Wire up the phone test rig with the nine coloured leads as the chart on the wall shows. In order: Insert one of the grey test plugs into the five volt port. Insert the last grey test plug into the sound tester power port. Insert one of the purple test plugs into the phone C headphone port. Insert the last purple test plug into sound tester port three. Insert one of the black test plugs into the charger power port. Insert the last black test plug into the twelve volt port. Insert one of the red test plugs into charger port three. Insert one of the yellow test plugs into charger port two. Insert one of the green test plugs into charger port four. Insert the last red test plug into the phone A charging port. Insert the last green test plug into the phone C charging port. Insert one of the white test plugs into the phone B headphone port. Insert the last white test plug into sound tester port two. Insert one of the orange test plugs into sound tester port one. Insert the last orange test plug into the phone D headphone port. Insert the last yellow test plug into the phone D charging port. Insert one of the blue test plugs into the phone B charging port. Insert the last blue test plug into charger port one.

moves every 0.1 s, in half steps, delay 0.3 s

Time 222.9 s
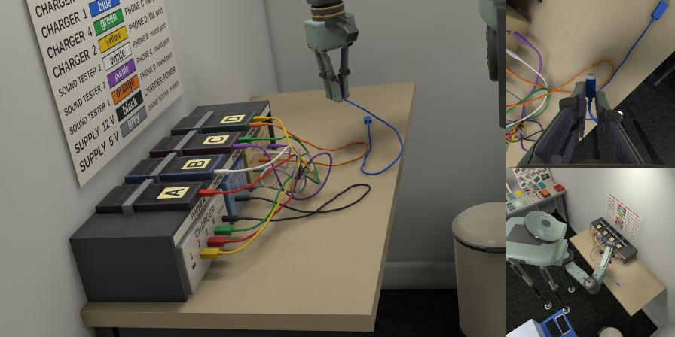C522 R521597588500600500587500550011e606544619

R441500405498466501500e399494488
R446500402498466501500e387520490
R453500401498468501500e391526485
R459500396498466501500
R463500397500466500500
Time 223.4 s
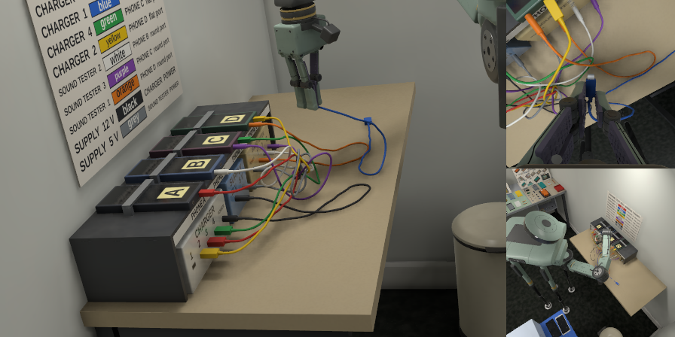C522 R508595566501600501570499571011e579542617

R457498403500468500500
R446498407498468501500
R434500425498468501500e415500449
R428502443498472501500e426502450
R435510463498478501500
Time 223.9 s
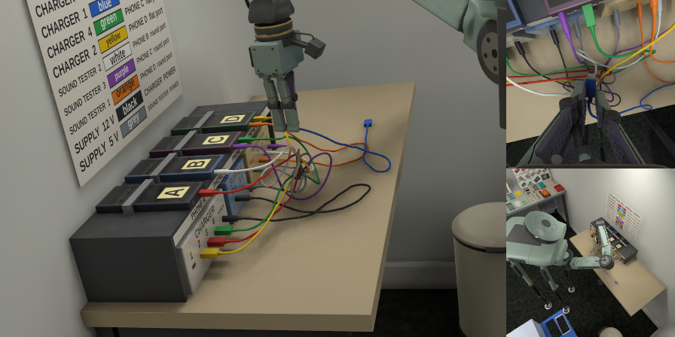C522 R497594540501600501546499589011e552543606

R444518480498484501500
R458526494500492503500
R473528502
R484524506
R491514505
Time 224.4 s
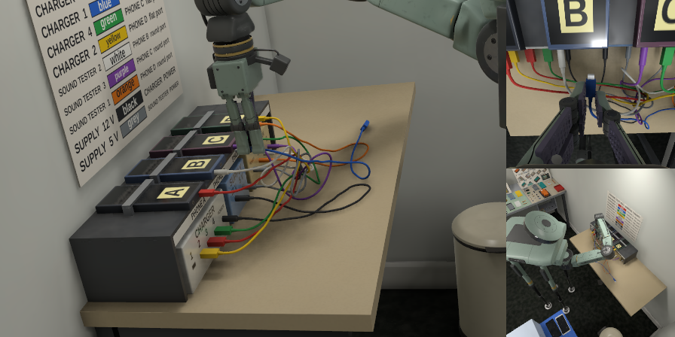C522 R481597528501600500527500596011e538546597

R495506504500500500500
R498502501
hold
hold
R499502498500498500500
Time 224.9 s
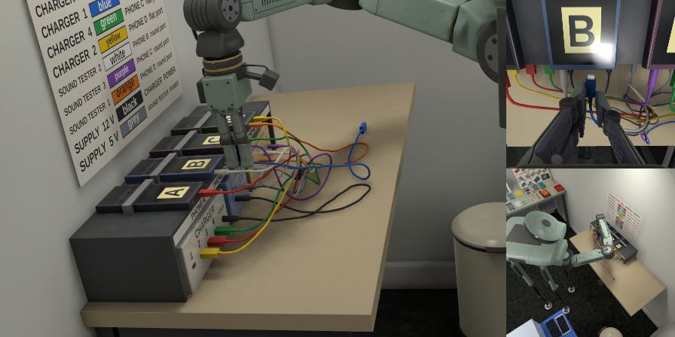C522 R477601529500600500526500596011e537548597

R497502500500496500500
R493502501
R491500502
R491500502
R491500502
R490500503
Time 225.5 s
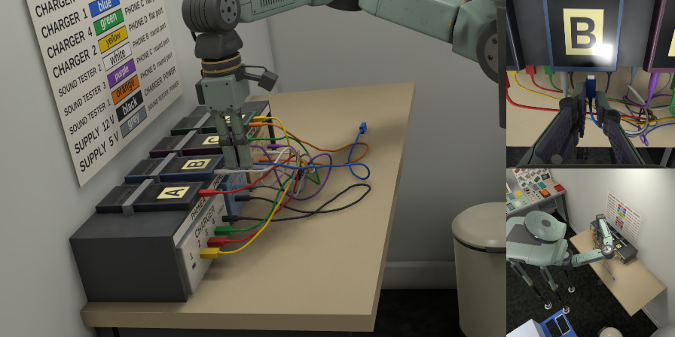C522 R476602529500600500525500597011e536549596

R485500504
R483500504
R481500505
hold
hold
